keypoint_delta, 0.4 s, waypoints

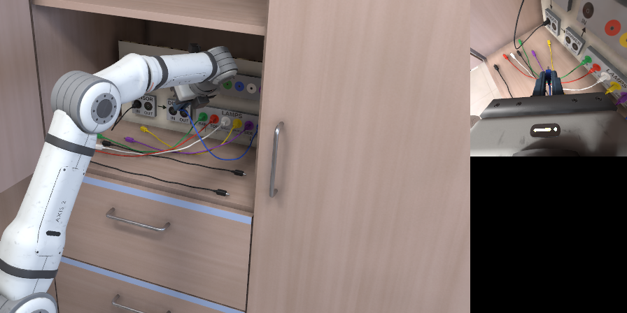R -119 501 1349, -44 67 59, 81 1 59, 11. Base. Camera 655, 2 43 90, 100 -5 0

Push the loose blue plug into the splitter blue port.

R523477502583500549573500519 B500500500
